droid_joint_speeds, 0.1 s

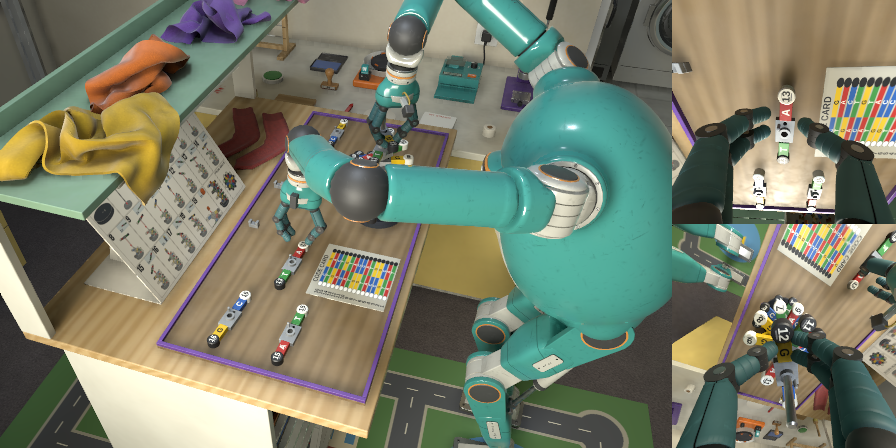R joints 143 44 -89 106 118 -83 57, 392 11 250, 9 -4 -100, 84 53 5, 12, tips 0 -15 145, 12 14 147, -12 15 146. L joints 116 57 -98 94 -83 73 -125, 548 173 65, 6 8 -100, -100 8 -5, 29, tips 0 24 146, 12 -22 147, -12 -23 147. Torso joints 418. Base. Camera 185 1049 930, 23 -72 -66, -95 -30 0

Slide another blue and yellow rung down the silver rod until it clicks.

[-0.08, -0.02, -0.04, 0.06, -0.10, 0.08, 0.05, 1.00, 0.000, -0.026, 0.020, 0.000, 0.024, 0.015, 0.000, 0.019, 0.014, 0.00, -0.01, 0.00, 0.00, 0.00, 0.00, 0.00, 0.77, 0.000, 0.000, 0.000, 0.000, 0.000, 0.000, 0.000, 0.000, 0.000, 0.001, 0.000, 0.000, 0.00]
